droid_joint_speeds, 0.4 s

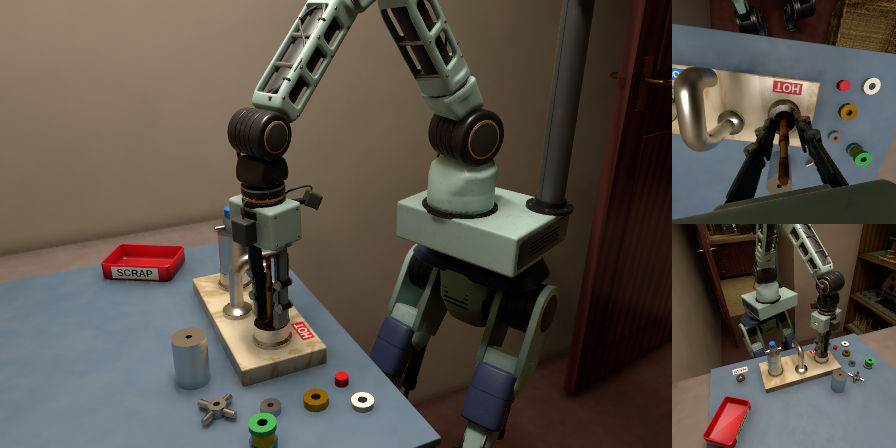R joints 18 28 16 108 -10 45 2, 489 -39 100, -1 0 -100, -3 100 0, 33. Torso joints 363. Base. Camera 992 601 581, -66 -65 -39, -70 71 0

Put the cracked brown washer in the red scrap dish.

[0.00, 0.00, 0.00, 0.00, 0.00, 0.00, 0.00, 1.00, 0.000, 0.000, 0.000, 0.000]
